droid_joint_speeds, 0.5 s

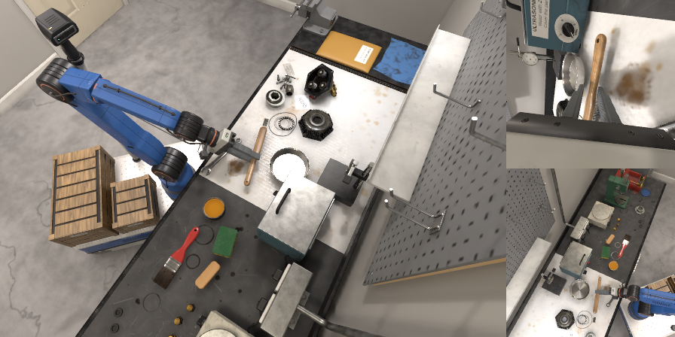R joints 34 -32 135 17 21 -109, 657 -300 36, 75 -39 -54, -48 25 -84, 32. Camera 556 -807 1025, 8 42 -90, 97 -25 -3

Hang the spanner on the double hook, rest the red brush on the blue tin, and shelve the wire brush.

[-0.01, 0.00, 0.01, 0.00, -0.03, 0.00, 1.00]
